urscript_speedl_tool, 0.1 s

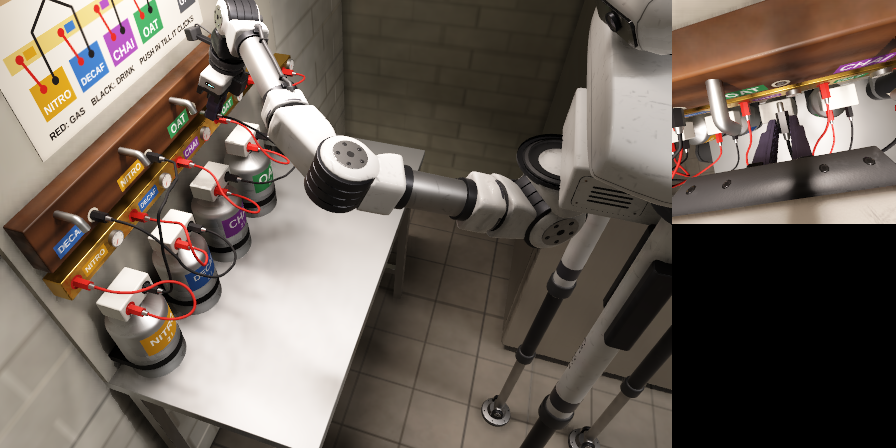R -273 586 886, -40 91 12, 33 2 94, 17. Base. Camera 987, -3 73 69, 100 4 0

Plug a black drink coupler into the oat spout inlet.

speedl(in_tool([0.063, 0.031, 0.018, 0.00, 0.00, 0.00]), a=5)
rq_move(255)
set_base([0.000, 0.000, 0.00])
